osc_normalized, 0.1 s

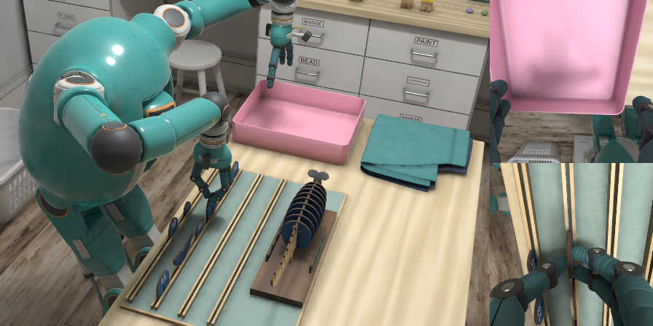R 359 -172 80, 0 2 -100, 100 1 0, 2, tips 0 -11 146, 12 7 147, -12 7 147. L 373 287 189, 1 0 -100, 0 -100 0, 126, tips 0 75 145, 12 -74 147, -12 -74 147. Base. Camera 830 -1384 1062, -25 78 -57, 94 33 4

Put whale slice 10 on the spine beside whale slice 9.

[0.000, 0.001, 0.014, 0.000, 0.000, 0.000, 1.00, 0.000, 0.054, -0.024, 0.000, -0.036, -0.017, 0.000, -0.039, -0.018, 0.000, 0.000, 0.000, 0.000, 0.000, 0.000, -1.00, 0.000, 0.000, 0.000, 0.000, 0.000, 0.000, 0.000, 0.000, 0.000, 0.000, 0.000, 0.000]
